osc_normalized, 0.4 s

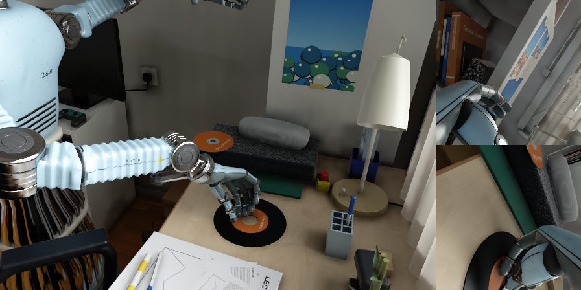R 677 -44 25, 46 -36 -82, 23 93 -28, 25, tips 16 68 127, 24 108 127, 7 110 127, -11 111 123, -28 114 106. L 535 250 452, 55 -76 -35, -82 -58 -3, 108, tips 16 -23 126, 25 -155 127, 6 -155 127, -11 -156 122, -28 -156 103. Camera 841 -739 642, -25 82 -52, 95 30 1

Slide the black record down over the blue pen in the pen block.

[-0.419, -0.003, 0.002, 0.000, 0.000, 0.000, 0.51, 0.000, 0.000, 0.000, 0.007, 0.006, 0.000, 0.000, 0.000, 0.000, 0.000, 0.000, 0.000, 0.000, 0.000, 0.000, 0.000, 0.000, 0.000, 0.000, 0.000, 0.000, -1.00, 0.000, 0.000, 0.000, 0.000, 0.000, 0.000, 0.000, 0.000, 0.000, 0.000, 0.000, 0.000, 0.000, 0.000, 0.000]
